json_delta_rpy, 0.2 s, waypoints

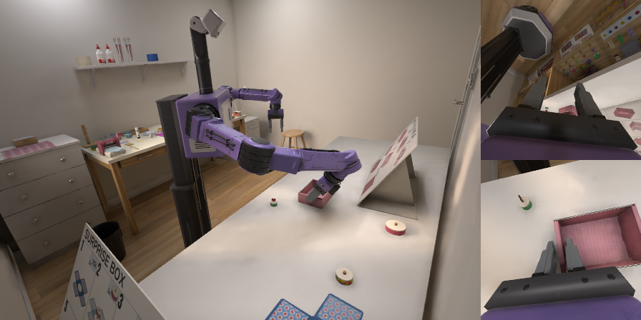R 472 -237 41, -48 32 -82, 56 83 -1, 22. L 360 344 160, 0 -43 -90, 100 0 0, 56. Camera 321 -1076 552, -13 92 -37, 99 10 -9

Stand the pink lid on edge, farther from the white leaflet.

{"right": {"position": {"x": 0.0, "y": -1.0, "z": -9.1}, "rotation": {"roll": -0.1, "pitch": -0.2, "yaw": -0.1}}, "left": {"position": {"x": -0.1, "y": 0.0, "z": 0.0}}}
